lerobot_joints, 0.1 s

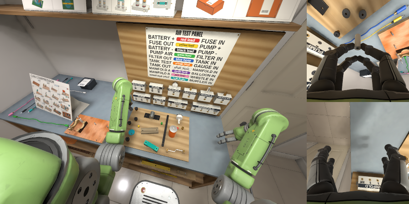R joints 25 -19 73 71 107 163 -13, 447 -369 149, 11 -5 -99, -8 99 -6, 126, tips 18 -74 147, 18 74 147, -18 74 147, -18 -74 147. L joints 8 -19 81 61 36 -135 -2, 523 322 177, 23 27 -93, -78 62 -1, 10, tips 18 12 146, 18 -14 146, -18 -6 146, -18 5 146. Torso joints 758. Base. Camera 110 17 744, 65 15 -74, 23 -97 0
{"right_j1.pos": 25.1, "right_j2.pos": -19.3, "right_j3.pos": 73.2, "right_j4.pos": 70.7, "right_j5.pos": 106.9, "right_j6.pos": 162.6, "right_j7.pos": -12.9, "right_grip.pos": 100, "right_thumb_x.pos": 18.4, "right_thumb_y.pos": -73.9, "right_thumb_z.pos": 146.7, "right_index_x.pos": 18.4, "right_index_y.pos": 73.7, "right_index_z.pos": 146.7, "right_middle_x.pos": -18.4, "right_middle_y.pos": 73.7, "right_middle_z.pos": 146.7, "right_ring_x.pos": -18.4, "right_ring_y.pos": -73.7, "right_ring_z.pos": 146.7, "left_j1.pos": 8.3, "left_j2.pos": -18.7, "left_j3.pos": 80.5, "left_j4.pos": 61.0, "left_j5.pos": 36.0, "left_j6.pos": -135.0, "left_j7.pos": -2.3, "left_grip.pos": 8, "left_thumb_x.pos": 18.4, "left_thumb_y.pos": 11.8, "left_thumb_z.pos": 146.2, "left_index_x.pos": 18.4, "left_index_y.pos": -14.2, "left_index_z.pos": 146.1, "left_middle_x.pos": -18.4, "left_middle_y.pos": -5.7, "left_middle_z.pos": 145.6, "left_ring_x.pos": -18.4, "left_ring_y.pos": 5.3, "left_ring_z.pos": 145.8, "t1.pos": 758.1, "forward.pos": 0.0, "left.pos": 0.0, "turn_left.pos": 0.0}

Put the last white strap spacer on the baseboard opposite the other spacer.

{"right_j1.pos": 25.1, "right_j2.pos": -19.3, "right_j3.pos": 73.2, "right_j4.pos": 70.8, "right_j5.pos": 106.9, "right_j6.pos": 162.5, "right_j7.pos": -12.8, "right_grip.pos": 100, "right_thumb_x.pos": 18.4, "right_thumb_y.pos": -73.8, "right_thumb_z.pos": 146.7, "right_index_x.pos": 18.4, "right_index_y.pos": 73.6, "right_index_z.pos": 146.7, "right_middle_x.pos": -18.4, "right_middle_y.pos": 73.6, "right_middle_z.pos": 146.7, "right_ring_x.pos": -18.4, "right_ring_y.pos": -73.6, "right_ring_z.pos": 146.7, "left_j1.pos": 16.5, "left_j2.pos": -20.7, "left_j3.pos": 81.7, "left_j4.pos": 62.5, "left_j5.pos": 36.4, "left_j6.pos": -135.2, "left_j7.pos": -4.7, "left_grip.pos": 0, "left_thumb_x.pos": 18.4, "left_thumb_y.pos": 1.1, "left_thumb_z.pos": 141.7, "left_index_x.pos": 18.4, "left_index_y.pos": 1.9, "left_index_z.pos": 139.4, "left_middle_x.pos": -18.4, "left_middle_y.pos": 8.2, "left_middle_z.pos": 138.5, "left_ring_x.pos": -18.4, "left_ring_y.pos": -9.1, "left_ring_z.pos": 138.6, "t1.pos": 758.1, "forward.pos": -0.1, "left.pos": 0.1, "turn_left.pos": 0.0}
